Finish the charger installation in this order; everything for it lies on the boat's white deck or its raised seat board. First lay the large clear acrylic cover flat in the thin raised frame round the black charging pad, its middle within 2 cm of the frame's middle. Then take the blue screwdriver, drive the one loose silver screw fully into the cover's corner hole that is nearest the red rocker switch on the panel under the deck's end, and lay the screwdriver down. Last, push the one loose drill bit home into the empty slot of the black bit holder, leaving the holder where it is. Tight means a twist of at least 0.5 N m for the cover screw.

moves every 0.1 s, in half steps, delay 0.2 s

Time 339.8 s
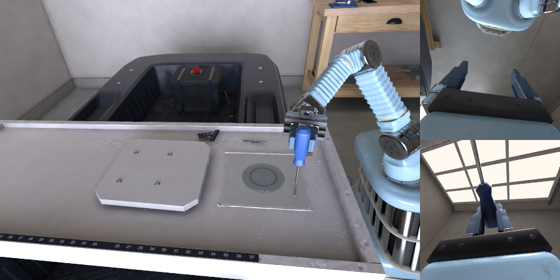C536 R540589362459482411591499458029e621583470 L698588380500600500599500488094e753571419

R497506503502544499500
R497506505502544499500
R495508505502544499500
R495508505500544498500
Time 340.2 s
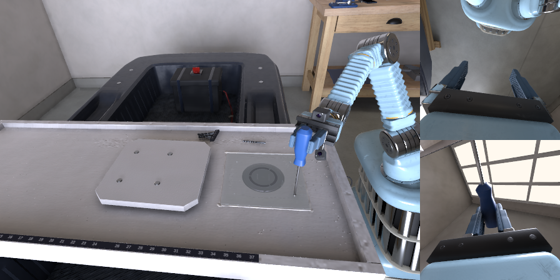C536 R540589362435483426575500434029e630577463 L698588380500600500599500488094e753571419

R494510507500544498500
R494510507500546498500
R494512507500546498500
R496514507500546498500
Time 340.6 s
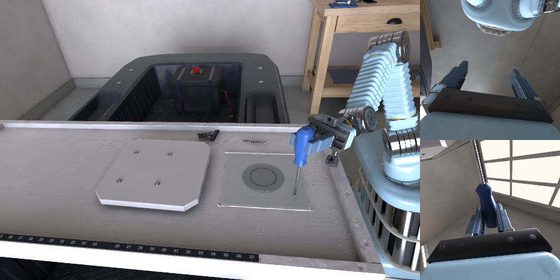C536 R539589363417483447554500416029e631575456 L698588380500600500599500488094e753571419

R496514507501546496500
R496516507503548497500
R496516507503548497500
R496518507501548496500
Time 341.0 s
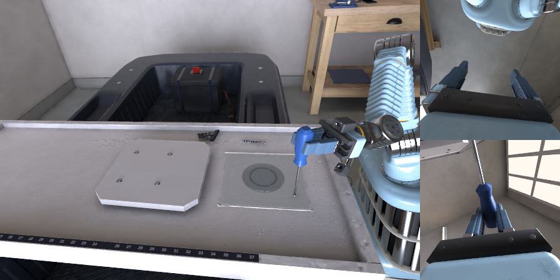C536 R539589364405483474527500404029e630575445 L698588380500600500599500488094e753571419

R498518510501546496500
R498518510503546497500
R499518510503546497500
R500518508503548497500
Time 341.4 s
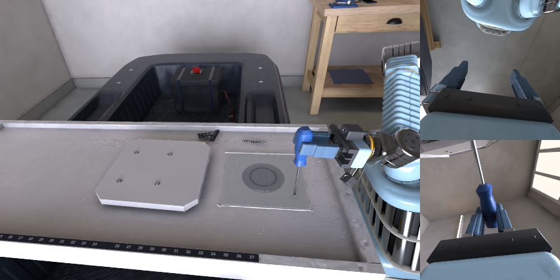C536 R539589365401483503497499400029e628578431 L698588380500600500599500488094e753571419

R500518508503546497500
R500518508503546497500
R502518509501546496500
R502518507501540496500
